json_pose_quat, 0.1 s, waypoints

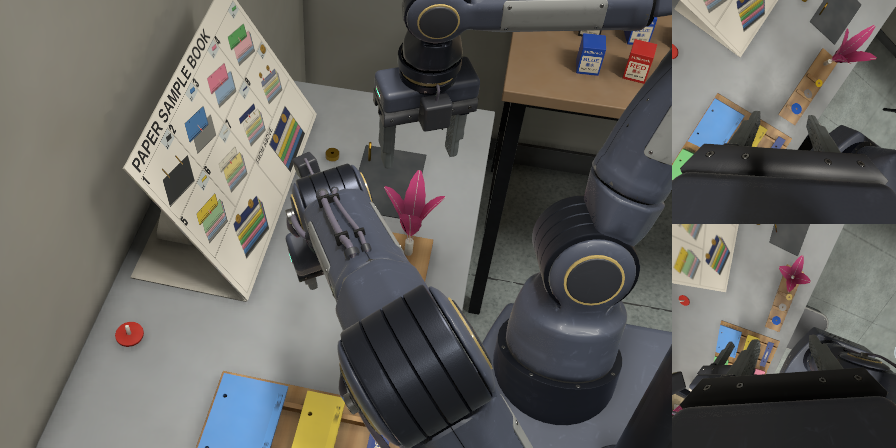R 276 -261 351, 0 0 -100, -89 -45 0, 71. L 350 -154 224, 3 -31 -95, -86 -48 13, 67. Base. Camera 208 493 1134, 14 -61 -78, -98 -22 0
{"right": {"position": [0.276, -0.261, 0.351], "rotation": [0.001, -0.851, 0.525, -0.001], "gripper": 0.071}, "left": {"position": [0.350, -0.154, 0.224], "rotation": [0.130, 0.857, -0.491, 0.089], "gripper": 0.067}, "base": [0.000, 0.000, 0.000]}

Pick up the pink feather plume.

{"right": {"position": [0.262, -0.238, 0.330], "rotation": [0.000, -0.803, 0.595, -0.001], "gripper": 0.066}, "left": {"position": [0.345, -0.179, 0.194], "rotation": [0.148, 0.811, -0.557, 0.103], "gripper": 0.062}, "base": [0.001, 0.000, -0.001]}
